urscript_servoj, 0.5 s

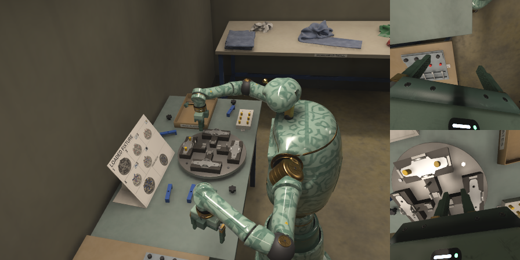R joints 89 46 -75 88 -138 120 0, 545 -281 971, 1 0 -100, 0 -100 0, 28. L joints 132 95 -107 121 -133 133 -131, 341 451 1045, 0 0 -100, -94 34 0, 110. Torso joints 302. Base. Camera 106 1190 2126, 25 -76 -61, -97 -24 -9
servoj([1.5472, 0.8071, -1.3131, 1.5437, -2.4055, 2.0861, 0.0050]) # right
rq_move(191) # right
servoj([2.3077, 1.6494, -1.8718, 2.1156, -2.3136, 2.3169, -2.2862]) # left
rq_move(0) # left
set_torso([0.302])
set_base([0.000, 0.000, 0.0000])

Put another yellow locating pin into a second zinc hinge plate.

servoj([1.4839, 1.1460, -1.2981, 1.7172, -2.3333, 2.0263, -0.1203]) # right
servoj([2.3077, 1.6490, -1.8715, 2.1165, -2.3149, 2.3179, -2.2859]) # left
set_base([0.000, 0.000, -0.0001])
